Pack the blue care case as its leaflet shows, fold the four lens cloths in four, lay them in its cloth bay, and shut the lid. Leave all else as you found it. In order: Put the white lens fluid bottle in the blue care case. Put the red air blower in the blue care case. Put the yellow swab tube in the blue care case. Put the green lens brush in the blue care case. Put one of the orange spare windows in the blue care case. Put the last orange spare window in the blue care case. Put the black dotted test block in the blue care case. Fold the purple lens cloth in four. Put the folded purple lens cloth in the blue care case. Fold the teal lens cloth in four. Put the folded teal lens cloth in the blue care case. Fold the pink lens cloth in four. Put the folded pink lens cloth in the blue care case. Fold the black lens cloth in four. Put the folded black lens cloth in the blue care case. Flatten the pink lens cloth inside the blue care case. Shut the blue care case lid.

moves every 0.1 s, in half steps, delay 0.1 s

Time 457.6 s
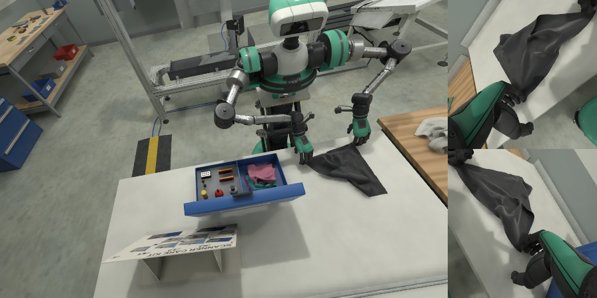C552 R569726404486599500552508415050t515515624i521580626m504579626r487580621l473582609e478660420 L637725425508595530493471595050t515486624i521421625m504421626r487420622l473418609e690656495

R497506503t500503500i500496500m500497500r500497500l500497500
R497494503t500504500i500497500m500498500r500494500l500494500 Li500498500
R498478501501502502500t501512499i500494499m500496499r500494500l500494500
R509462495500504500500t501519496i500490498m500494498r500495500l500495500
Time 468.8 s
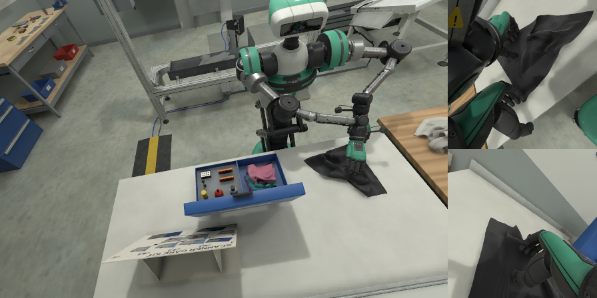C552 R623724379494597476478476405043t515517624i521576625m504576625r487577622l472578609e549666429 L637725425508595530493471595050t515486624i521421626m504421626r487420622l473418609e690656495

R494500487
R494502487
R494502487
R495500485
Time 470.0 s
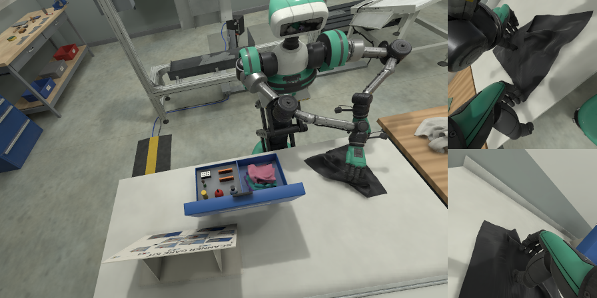C552 R620725370495597476478476405044t515517624i521576625m504576625r487577622l472578609e547665428 L637725426508595530493471595050t515486624i520420625m504421626r487420622l473418609e690656495

R494502487
R494504487500500500500 Li501501501
hold
Li501502501
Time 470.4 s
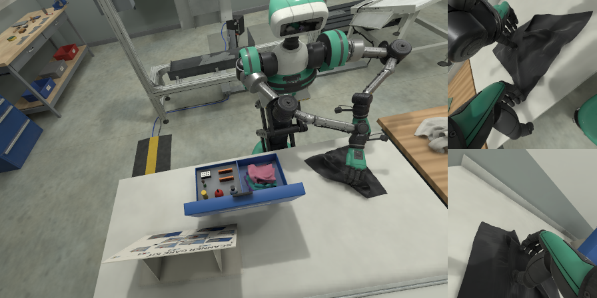C552 R620725368495597477478476405044t515517624i521576625m504576625r487577622l472578609e547665428 L637725426508595530493471595050t515486624i521419625m504421626r487420622l473418609e690656495

hold
hold
R495504491497498500500t500502500
R493502485496496501500
R489502481496494501500
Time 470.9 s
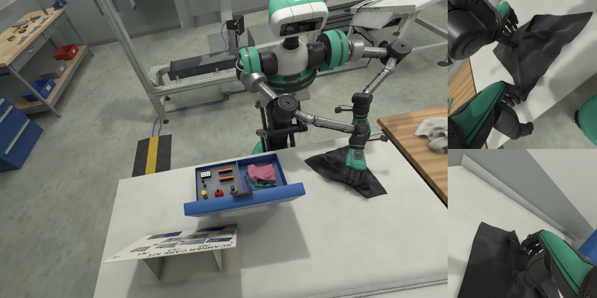C552 R619725367495597476479476405044t515516624i521576625m504576625r487577622l472578609e546665427 L637725425508595529493471596050t515486624i521420626m504421626r487420622l473418609e690656495

R490502482496494501500
R489502481496494501500 Li500502499
R490504479496494501500
R491502481496494501500
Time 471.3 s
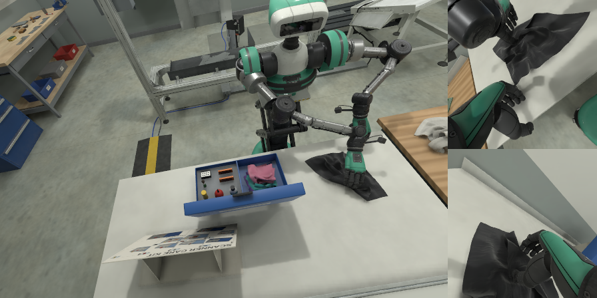C552 R617725363496596473484473405042t515519624i521576625m504576625r487577622l472578609e544665425 L637725426508595530493471595049t515486624i521422625m504421626r487420622l473418609e690656495

R491502484496494501500 Li500499500
R491502484496494501500t500500501
R491502484494494500500t500499501
R490502482494494500500
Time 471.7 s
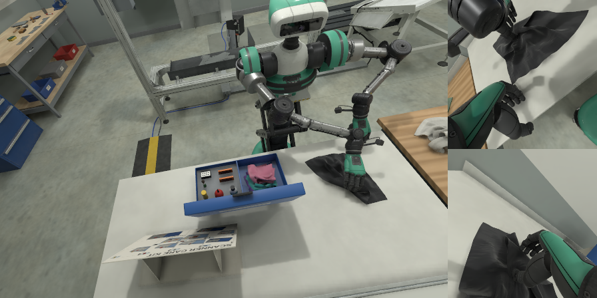C552 R616725360496596471487470405041t515519624i521576625m504576625r487577622l472578609e541665424 L637725426508595530493471595050t515486624i521421625m504421626r487420622l473418609e690656495

R489502481496494501500t500498500
R491502481496494501500t500497500
R490502482496494501500
R490502482496494501500e483512496
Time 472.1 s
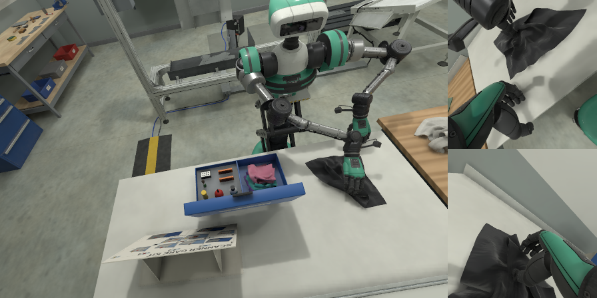C552 R614725356497595468491467406042t515518625i521576625m504576625r487577622l472578609e539664422 L637725426508595530493471595050t515486624i521421625m504421626r487420622l473418609e690656495

R490504482496494501500t499498500e483516499
R490504482496494501500t499498500
R490502482496494501500
R491504484496494501500
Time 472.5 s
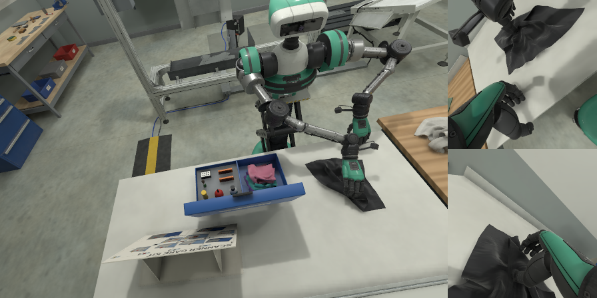C552 R612724352498594465495465406043t515518624i521576625m504576625r487577622l472578609e536666422 L637725426508595530493471595050t515486624i521421625m504421626r487420622l473418609e690656495

R493504485496494501500t499498500
R495504491497496500500
hold
hold
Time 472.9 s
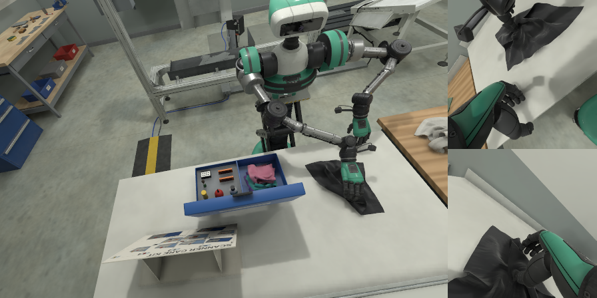C552 R611724349499593463498463407043t515517624i521576625m504576625r487577622l472578609e534666421 L637725426508595530493471595050t515486624i521421625m504421626r487420622l473418609e690656495

hold
R500490500t500495500i500503500m500503500r500503500l500503500 L500486500t500503500i500497501m500497500r500497500l500498500
R500474500t500488500i500509501m500509501r500508500l500509500 L500472497t500507500i500492501m500493500r500493500l500493500
R497456503t500488499i500510500m500510500r500509500 L500466487496504501500i500493500
R491446505500498500500t500494500m500507500 L499468474491506502500
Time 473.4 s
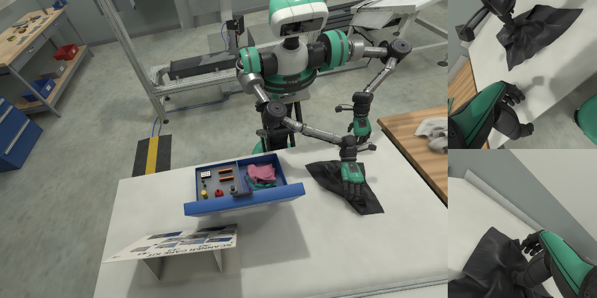C552 R611721349499593463499463407057t515510624i521582626m504582626r487582622l472585609e533663420 L637722425508595529494471595059t515490625i521416626m504416626r487416622l472412609e690655495

R478450514503490500500t500499500l500502500 L499478459487512506500
R463462521506480500500t500501500e421458470 L498486446481514509500
R448476529507474502500e403458473 L497492439478516508500
R442482534508472501500e398464482 L499492438478516508500
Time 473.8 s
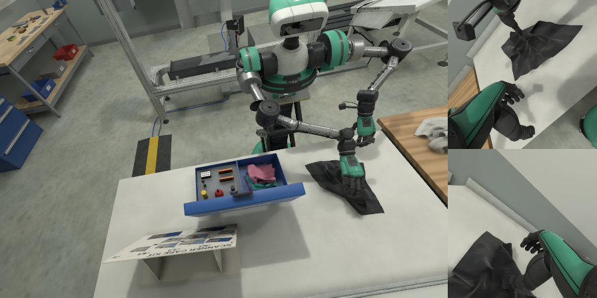C552 R606712353502593464507464407065t515507624i521586625m504586625r487586622l472589609e519656414 L637718416506598519503481598064t515492624i521414625m504414626r487414621l473411609e690655494

R441484535508472501500 L499492438478516508500
R441484535508472501500 L499494440478516508500
R443490538510472502500 L497496442478516508500
R447494540510472502500 L499494440478518508500
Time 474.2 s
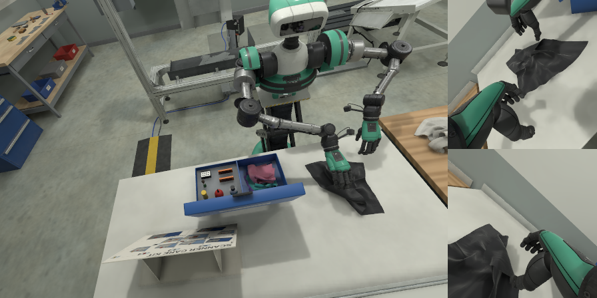C552 R594709360508595470526469408065t515507624i521586625m504586625r487586622l472589609e498651414 L636717402502600503515496599064t515492624i521413625m504414626r487414621l473411609e689657492

R457506545507470502500 L497498444480518507500
R468520551504470502500 L494504450481520506500
R477528556504472502500 L491508455484520506500
R483532557504474502500 L490510458484520506500
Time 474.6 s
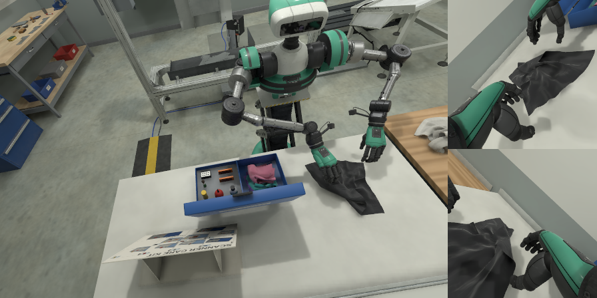C552 R586710370512596476544473415065t515507624i521586625m504586625r487586622l472589609e485650417 L635717391497599490528511595064t515492624i521413625m504414626r487414621l473411609e688660489

R486532551504476502500e462518514 L491510465487518506500
R488528544504478502500e468520515 L491510471488516505500
R489522536504482502500 L492506475490514503500
R492516531501486502500 L495504478491512502500
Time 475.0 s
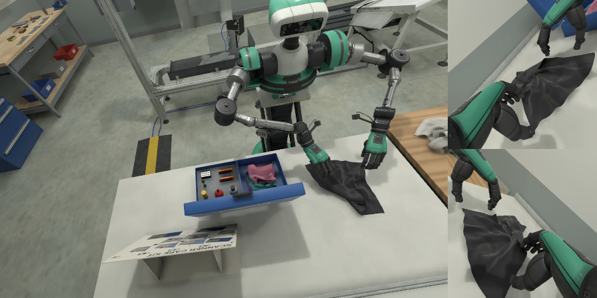C552 R583716380515597480558475423065t515507624i521586625m504586625r487586622l472589609e478653419 L633719383491598482539520590064t515492624i521413625m504414626r487414621l473411609e687664486

R494516524501490502500 L495504485494508502500
R496510514500492500500 L497502490496506501500
R497504505
hold
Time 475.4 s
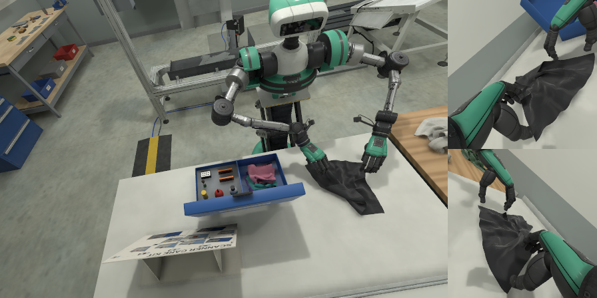C552 R582719384516597481564476427065t515507624i521586625m504586625r487586622l472589609e476654420 L632720380489597479544524586064t515492624i521413625m504414626r487414621l473411609e686665485

hold
L500500500
R500500500
R502506499 L499506498
R500512497 L499510496
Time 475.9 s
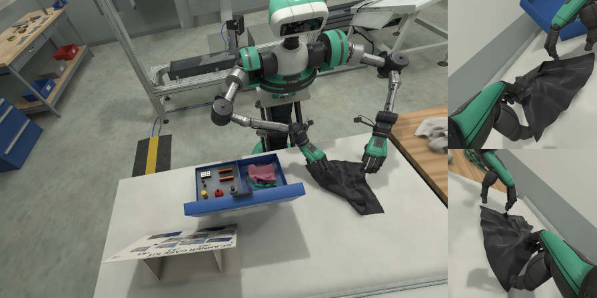C552 R582719384516597481564476427065t515507624i521586625m504586625r487586622l472589609e476654420 L632720380489597478544524586064t515492624i521413625m504414625r487414621l473411609e686665484

R500516497 L498514494
R500516497 L498514494
R502516499 L498516494
R500514497 L499516496
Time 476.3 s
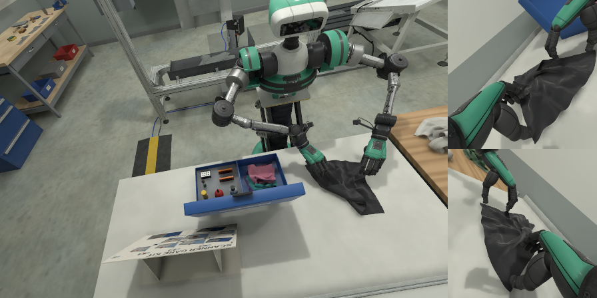C552 R582723384516597482564476427065t515507624i521586625m504586625r487586622l472589609e477656420 L632723378489597478544524586064t515492624i521413625m504414626r487414621l473411609e685667483

R499512498 L499514498
R500510500 L500512500
hold
R500506500
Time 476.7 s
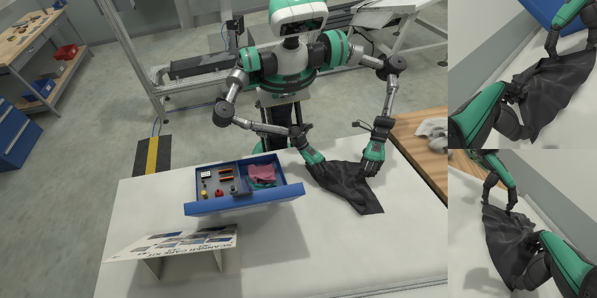C552 R582724384516597482564476427064t514507624i521586625m504586625r487586622l472589609e478657420 L632725378489597478544524586064t515492624i521413625m504414626r487414621l473411609e685668483

Rt501500501
Rt502500501
hold
R498506501 L501502507t501501500
R495506504 L502502514
R497506505t502500500 L503502521t501502500
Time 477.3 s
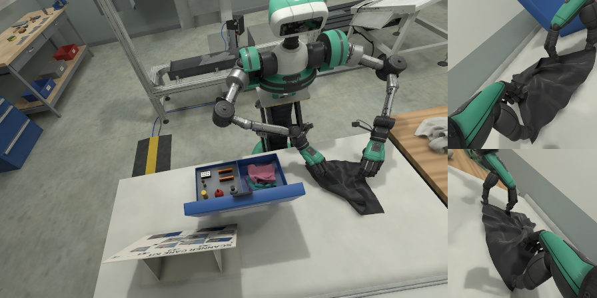C552 R582724384516597482564476427063t514508625i521586625m504586625r487586622l472589609e477657420 L632725379489597478544524586063t515491624i521413625m504414626r487414621l473411609e686667484

R497506505 L502502524
R497506508t502497500 L502502524
R495506507 L502502524t500503500
R497506508t502495500 L502502524
